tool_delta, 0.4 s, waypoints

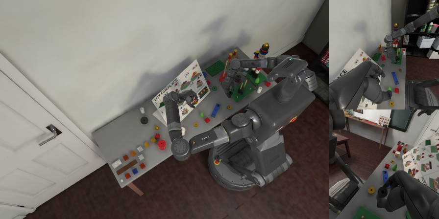R 350 1573 912, 24 92 -30, -79 0 -62, 15, tips 15 25 124, 15 65 125, 6 45 63, -10 42 56, -22 42 51. L 78 1352 727, 47 86 -18, -37 0 -93, 27, tips 15 -18 125, 15 -76 126, 7 -44 74, -10 -40 66, -21 -39 60. Base. Camera 1684, -7 89 45, 100 8 0

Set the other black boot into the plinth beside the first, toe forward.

R499495444478500551486t501514497i502487496m500500500r500500500l500500500 L500500500500500500501t500500500m500500500r500500500l500500500 B500500500
